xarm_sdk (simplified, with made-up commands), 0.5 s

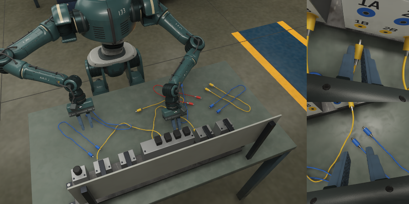R 493 -236 145, 49 1 -87, 1 -100 -1, 28. L 599 172 56, 50 2 -87, 1 -100 -1, 13. Base. Camera 1151 -148 1056, -59 21 -78, 34 94 0
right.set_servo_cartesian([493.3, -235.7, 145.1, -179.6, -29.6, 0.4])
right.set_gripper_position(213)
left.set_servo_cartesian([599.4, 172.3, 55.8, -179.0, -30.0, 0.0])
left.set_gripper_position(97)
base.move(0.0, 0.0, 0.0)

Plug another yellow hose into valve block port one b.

right.set_servo_cartesian([492.6, -235.0, 145.1, -179.6, -29.6, 0.5])
left.set_servo_cartesian([624.0, 177.5, 55.6, -179.0, -30.0, 0.0])
left.set_gripper_position(0)
base.move(0.2, 0.0, 0.0)
